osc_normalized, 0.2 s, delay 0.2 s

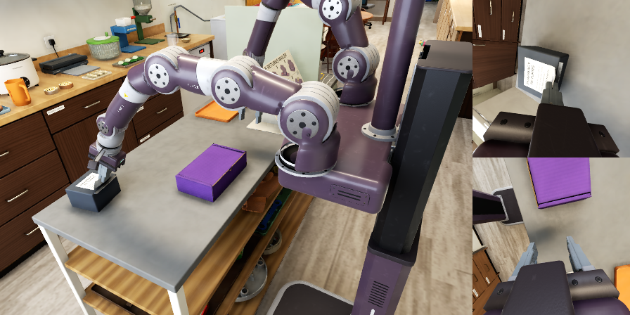R 417 -197 161, -1 17 -98, 100 2 0, 60. L 686 279 105, 43 8 -90, -88 -18 -43, 0. Base. Camera -118 748 673, 46 -71 -53, -86 -51 -5

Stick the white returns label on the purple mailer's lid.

[0.000, 0.000, 0.000, 0.000, 0.000, 0.000, -0.28, 0.000, 0.000, 0.000, 0.000, 0.000, 0.000, 0.99, 0.000, 0.000, 0.000]
